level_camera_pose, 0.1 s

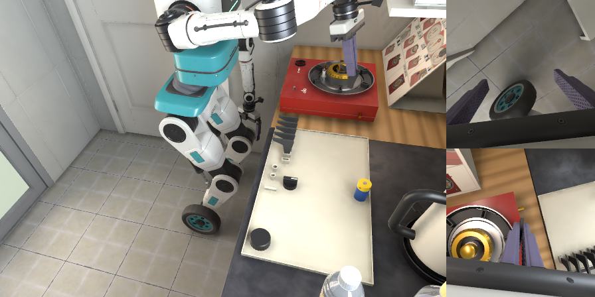R 360 542 875, 23 95 -20, -64 -1 -77, 5. L 52 1224 1382, -4 100 -5, 70 -1 -72, 128. Base. Camera 1512, -5 69 72, 100 8 0
R590635469523595480436499423005 L513806595496600495570499428128 B500500500

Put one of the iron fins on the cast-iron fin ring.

R600634477523595479432500427000
